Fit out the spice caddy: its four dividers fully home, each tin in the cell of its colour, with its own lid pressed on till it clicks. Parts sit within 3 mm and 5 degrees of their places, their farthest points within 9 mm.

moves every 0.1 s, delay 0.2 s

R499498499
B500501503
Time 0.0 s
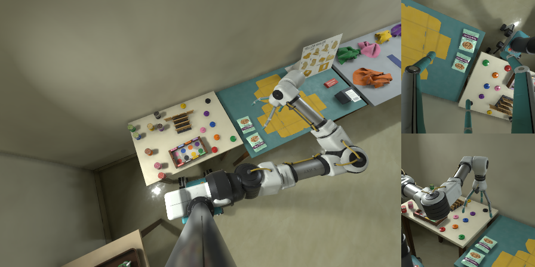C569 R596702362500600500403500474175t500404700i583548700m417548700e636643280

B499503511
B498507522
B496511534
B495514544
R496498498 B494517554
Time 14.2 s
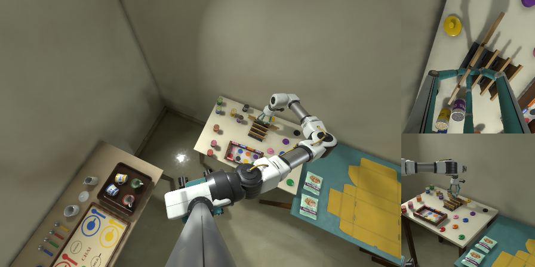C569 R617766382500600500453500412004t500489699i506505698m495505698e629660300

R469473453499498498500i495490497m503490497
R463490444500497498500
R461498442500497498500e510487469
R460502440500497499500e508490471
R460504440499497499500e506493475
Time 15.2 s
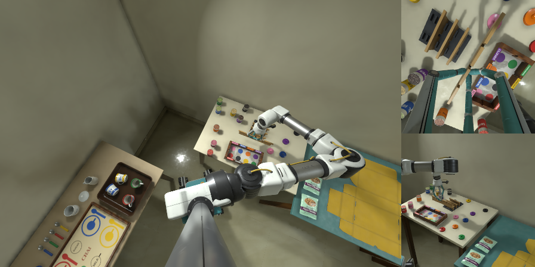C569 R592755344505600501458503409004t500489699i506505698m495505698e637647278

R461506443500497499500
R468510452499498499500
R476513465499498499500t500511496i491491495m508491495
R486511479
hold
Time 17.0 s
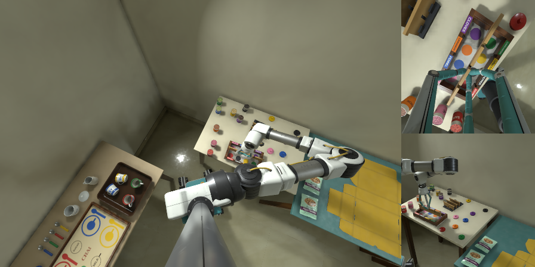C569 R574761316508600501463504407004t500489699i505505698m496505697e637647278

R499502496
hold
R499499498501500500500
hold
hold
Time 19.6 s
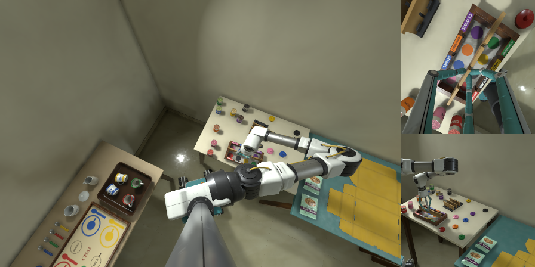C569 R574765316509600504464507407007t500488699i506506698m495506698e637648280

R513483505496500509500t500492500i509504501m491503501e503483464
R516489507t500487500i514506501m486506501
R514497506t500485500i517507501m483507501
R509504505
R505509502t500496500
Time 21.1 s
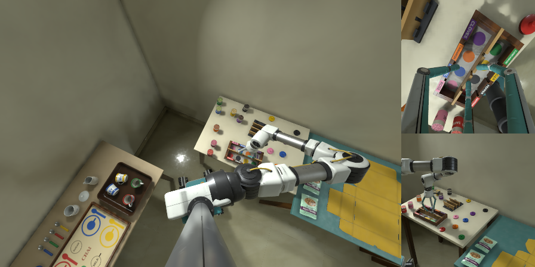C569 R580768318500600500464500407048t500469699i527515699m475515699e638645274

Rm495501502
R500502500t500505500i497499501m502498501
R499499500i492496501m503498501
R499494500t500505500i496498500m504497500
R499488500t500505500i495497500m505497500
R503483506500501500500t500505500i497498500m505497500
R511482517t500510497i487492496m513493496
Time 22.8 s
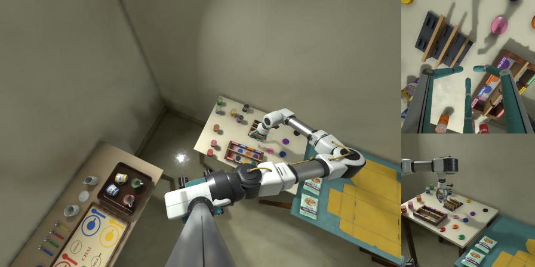C569 R601762349500600500457500410029t500479699i519511699m482510699e637647279

R531506545501503500500
R524509535501503499500
R515509522
R508506510
hold
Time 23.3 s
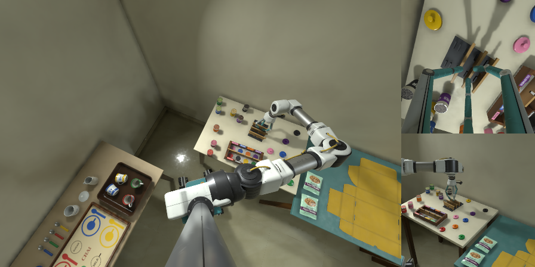C569 R614764368499600500454499411029t500479699i519511699m482510699e633653290

hold
hold
R499498499500500500500
hold
R498502499t500505500i496498500m504498500
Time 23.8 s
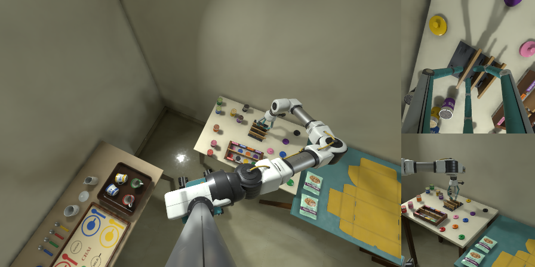C569 R617767372500600500452500412029t500479699i519511699m482510699e633655292

R497508498
R497513497t500505500i496498500m504497500
R498514497t500505500i496498500m504497500
R499512498t500505500i496498500m504497500
R499508498t500505500i496497500m504498500
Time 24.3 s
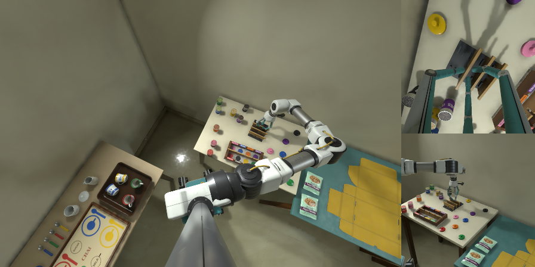C569 R616769372500600500452500412020t500484699i515509699m486508699e632656293

R498504499t500499500i496497500m500501500
R498502499t500499500i496497500m499500500
Ri495497500
R499499499i495497500
R499497498i495496500
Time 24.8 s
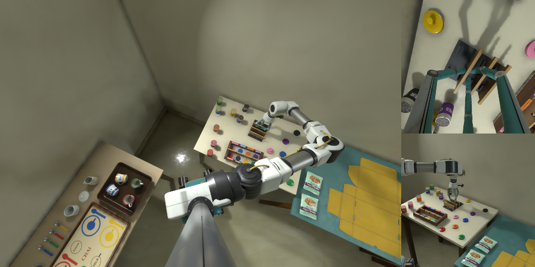C569 R616773372500600500452500412012t500486700i509506700m489507700e632657294

Rt500504499i497497498m503498499
R499489498t500509497i491494495m510494496
R499477498500499500500t500514494i486490492m516491493
R495463493500494500500t500515494i485489492m515491493
R488453483500486500500m513491494
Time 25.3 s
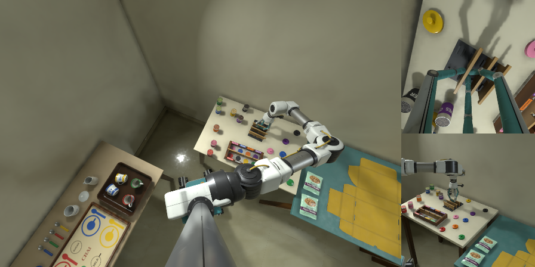C569 R616772371500600500452500412006t500487700i503504699m492505698e632657294

R482454472500478500500t500513496
R477463463500471501500e510484467
R474475459500467501500e508487468
R472485458501465501500e506490470
R472491457501465501500
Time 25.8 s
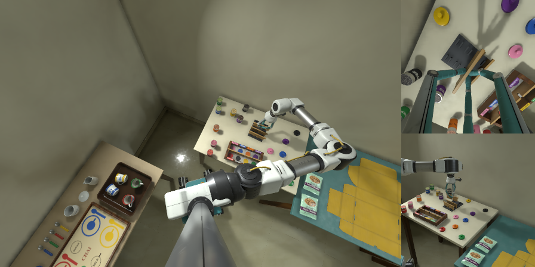C569 R612756364500600500472500404003t500488699i502504698m494504698e635650284

R472496457500465501500
R472498457500465501500
R472499458500465501500
R472500457500465501500
R473500457501466501500
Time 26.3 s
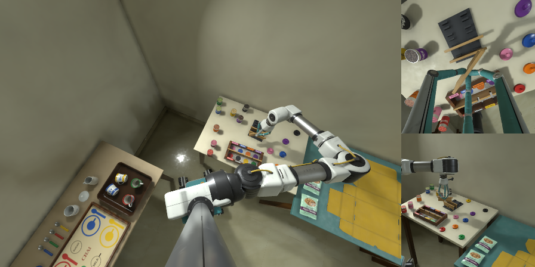C569 R600753347499600501523501403003t500488699i502504698m494504698e637645273

R472500457501466501500e500493479
R472501458501465501500
R472503458500465501500
R472506458500465500500
R474511462500469500500
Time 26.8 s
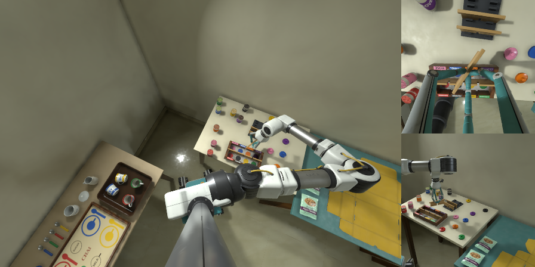C569 R589753330497600502567503426003t500488699i502504698m494504698e638641264

R479516469500475501500
R486516478500483501500
R492511488
hold
R498500498500499500500
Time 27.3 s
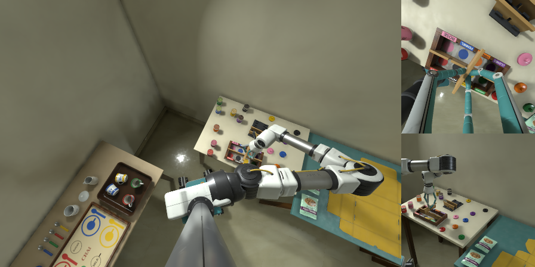C569 R580758315496600501592504460003t500488699i502504698m494504698e638639263

R499499499
Ri487488493
hold
R499501500501497499500
R499503499502494499500
R499503499502494499500
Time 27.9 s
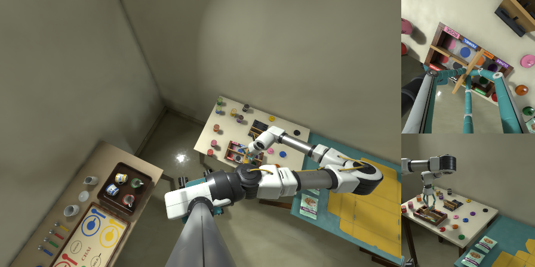C569 R579759314496600501593504463003t500488699i502504698m494504698e638639264

hold
hold
hold
R499500500
R499502500
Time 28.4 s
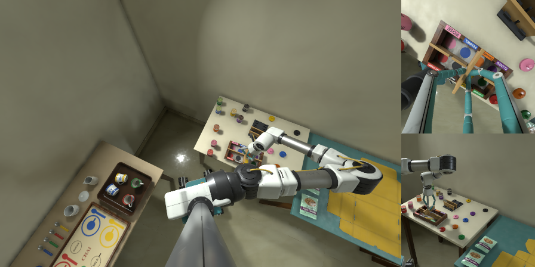C569 R579761314497600502595504469003t500488699i502504698m494504698e638639264

R499504500
R499505500
R499505499
R499506499
R499506499
R499507499
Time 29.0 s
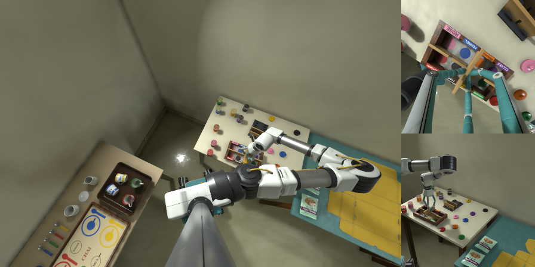C569 R579762314497600502595504469003t500488699i502504698m494504698e638640265

R499507499
R499507499
R500506499
hold
hold
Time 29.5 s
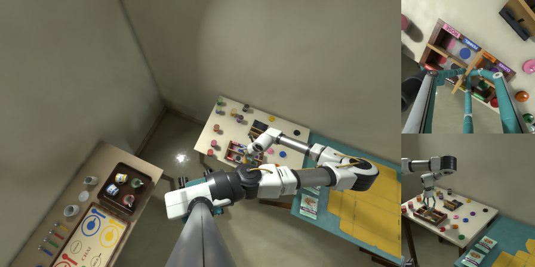C569 R579765315497600503595504469003t500488699i502504698m494504697e638640267

hold
R500501499t500510497i491491495m510494496
R500499499t500503499i497497499m503498499
R499494499t500499500i501500500m499500500
R499488499500501500500t500499500i501501500m499501500
R497481500499503498500t500499500i502501500m499501500
R494478502497505496500t500499500m498501500
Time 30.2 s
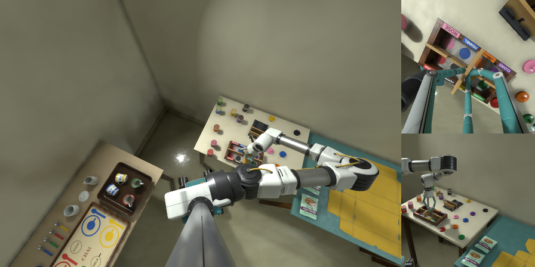C569 R580765314497600502595504469006t500486699i503505698m492504698e638640267

R488482504t500495499i506503500m495503500
R484489506498503498500t500489500i515507501m489506501
R486498506t500485500i519509501m485509501
R490504504i516507500m487507501
R495509501i508504500
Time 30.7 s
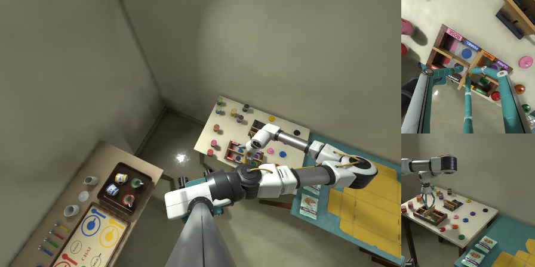C569 R576758316500600500593500464028t500476699i515510699m483510698e638641268

R498513499i503501500
R499517499i502501501
R500522498m498501501
R500522499
R500520498
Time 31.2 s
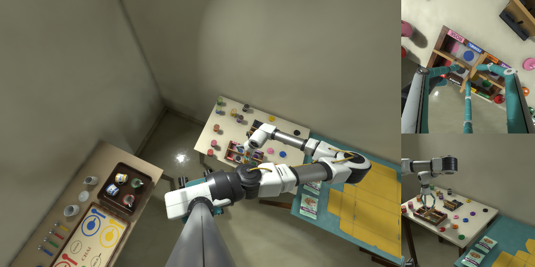C569 R575763317500600500593500464048t500469699i526515699m474515699e638644274

R499514499i502500501m497501501
Ri503500501m497501501
Rm497501502
Rt500499501
Ri503500502
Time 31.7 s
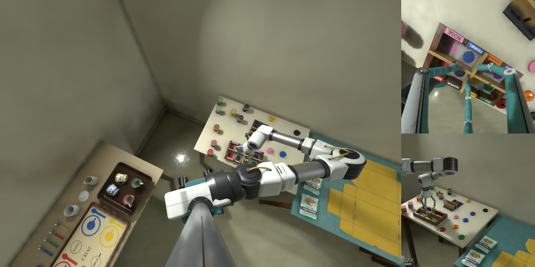C569 R575768317500600500593500464048t500469699i526516699m474516699e637646277

Ri504500502m496501502
R500503499t500504501i497497501m503497501
R500500499t500505500m504497500
R500495499t500506500i496497500e501499492
R499488499t500506500i495497500m505497500
R502483504500505500500i495497500m504498500
R509483513500514500500t500505498i494496498m506497498
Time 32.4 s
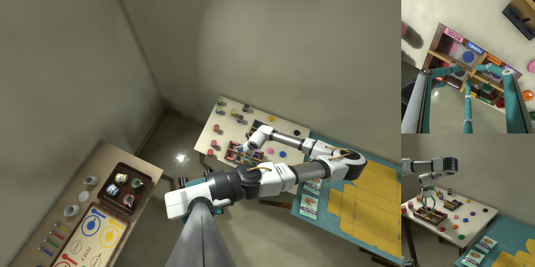C569 R575767317500600500593500464041t500474700i524514700m477513700e637646276

R518487523500524500500t500514495i483490494m517490494
R523492529500530500500t500499500i500499500m500500501
R525495532500533500500i505503502
R525498532500534500500t500493503m492505503
R525499532500535500500
